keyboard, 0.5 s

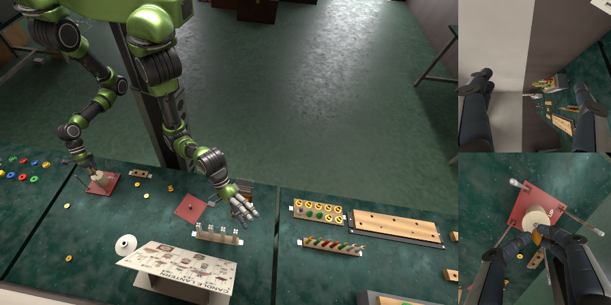R -654 1031 609, 0 100 0, -40 0 91, 7, tips 0 -12 145, 12 12 146, -12 12 147. L 85 766 268, 59 14 -79, -8 99 12, 126, tips 0 75 145, 12 -74 147, -12 -74 147. Base. Camera 1176, 2 81 58, 100 -3 0

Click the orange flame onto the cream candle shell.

R> f1 x7 thumb 0 3 -1 index 0 -3 -1 middle 0 -4 -1
